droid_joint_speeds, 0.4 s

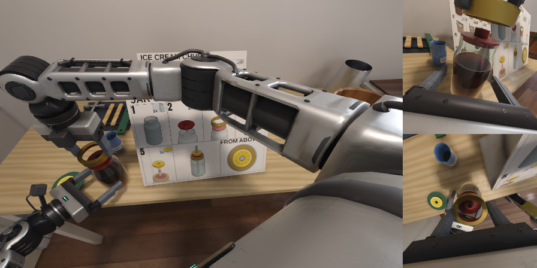R joints 79 -6 -81 64 76 -94 -83, 462 92 179, 0 1 -100, -48 -88 -1, 73. L joints 7 36 -30 89 -60 37 -93, 456 108 62, 47 -86 -21, -88 -48 0, 100. Torso joints 448. Base. Head -29 49. Camera 108 -38 537, 57 -32 -76, -48 -88 0

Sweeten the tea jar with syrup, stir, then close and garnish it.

[0.00, 0.00, 0.00, 0.00, 0.00, 0.00, 0.00, 0.41, 0.12, -0.15, -0.09, -0.15, -0.07, -0.03, -0.01, 0.09, 0.000, 0.000, 0.000, 0.000, 0.00, 0.00]
